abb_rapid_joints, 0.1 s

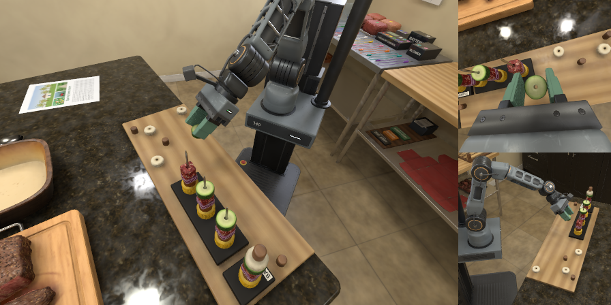R joints 3 8 111 -49 30 -112, 562 -93 187, 59 -40 -70, -56 -83 0, 39. Torso joints 495. Base. Camera 908 151 552, -62 -27 -74, -45 89 5
MoveAbsJ [2.6,8.0,110.7,-49.1,29.7,-111.7], vmax, fine, tool0;
g_MoveTo 38.7;
Set_torso [494.6];
Set_base [0.0,0.0,0.0];

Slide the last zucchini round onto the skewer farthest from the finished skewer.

MoveAbsJ [0.1,11.7,101.9,-42.2,32.2,-120.5], vmax, fine, tool0;
g_MoveTo 35.8;
